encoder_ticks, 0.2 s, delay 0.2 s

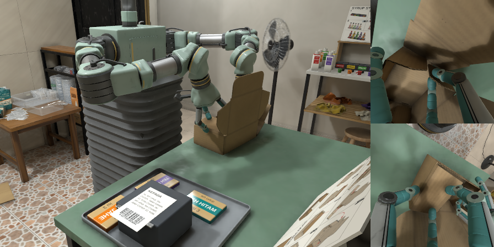R joints 84 38 -78 108 118 -92 14, 493 -85 95, 9 37 -93, 10 92 37, 60, tips 0 -38 147, 33 20 146, -33 19 147. L joints 95 25 -99 98 115 -95 -19, 530 90 49, 12 -1 -99, 51 86 6, 62, tips 0 8 146, 87 -50 136, -6 -4 137. Torso joints 293. Base. Camera 958 -859 454, -56 74 -38, 80 60 1
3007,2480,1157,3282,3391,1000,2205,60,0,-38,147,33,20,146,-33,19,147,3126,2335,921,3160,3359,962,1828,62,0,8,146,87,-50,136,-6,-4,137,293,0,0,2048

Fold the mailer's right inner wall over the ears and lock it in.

3017,2436,1103,3266,3366,965,2259,61,0,-38,147,34,20,147,-33,19,147,3124,2336,921,3161,3357,963,1828,47,0,2,143,87,-50,137,4,5,128,293,0,0,2048
